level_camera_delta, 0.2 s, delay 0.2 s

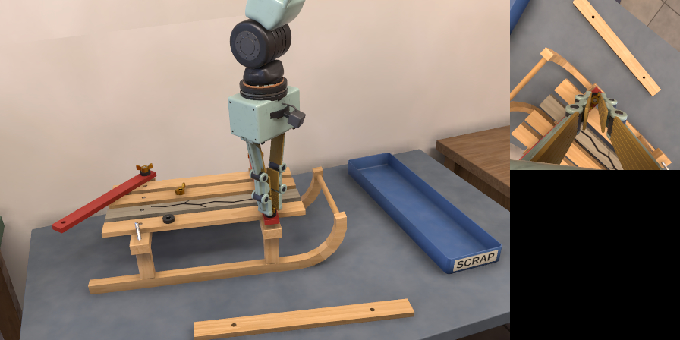R 0 571 929, 1 100 0, -71 0 -71, 17. Base. Camera 764, -3 47 88, 100 5 0

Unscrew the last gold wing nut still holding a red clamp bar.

R500500500500498500531 B500500500
